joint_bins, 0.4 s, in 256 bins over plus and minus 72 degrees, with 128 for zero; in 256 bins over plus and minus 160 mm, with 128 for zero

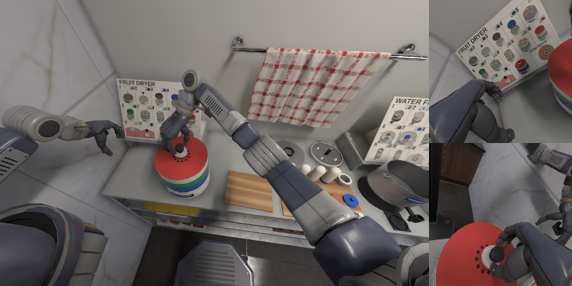R joints -23 75 -36 39 75 -103 -80, 446 172 1064, -1 0 -100, -72 69 1, 39, tips 15 20 125, 24 74 125, 6 74 125, -10 40 66, -22 39 59. L joints 97 85 -83 110 77 -62 18, 429 414 1072, 0 0 -100, -100 -7 0, 69, tips 15 -5 124, 24 -88 125, 6 -89 125, -10 -40 66, -21 -39 59. Torso joints 644. Base. Head 5 50. Camera 111 10 1501, 64 6 -77, 9 -100 0

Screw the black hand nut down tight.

127 129 128 125 128 127 125 86 128 133 128 128 125 128 128 125 128 128 128 128 128 128 128 128 128 128 128 128 128 128 182 128 128 128 128 128 128 128 128 128 128 128 128 128 128 128 128 128 128 128 128 128
